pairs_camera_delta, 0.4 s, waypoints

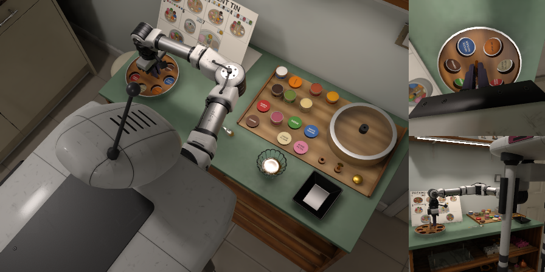R -186 -245 1541, 9 44 89, -58 76 -31, 7. Base. Camera 1312, -9 -44 -89

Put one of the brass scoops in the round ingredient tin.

position x=-2 y=+1 z=+4 rotation rx=-0.4 ry=+0.0 rz=+0.5 grip=-7 | base forward=+0 left=+0 turn_left=+0.0
